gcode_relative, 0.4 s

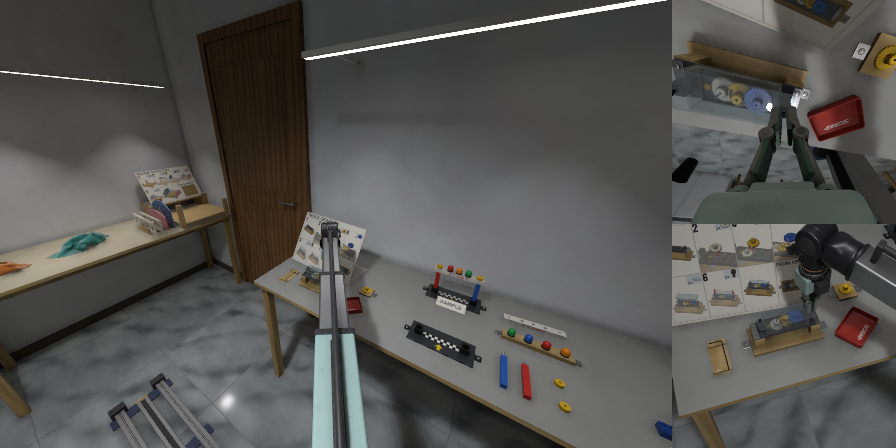R 530 -675 109, 0 0 -100, -97 -26 0, 5. Camera 5 92 771, 49 -77 -40, -84 -54 0

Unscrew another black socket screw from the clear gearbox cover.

G91 G1 X0.0 Y0.0 Z0.0 A0.0 B0.0 C1.7 S0.0
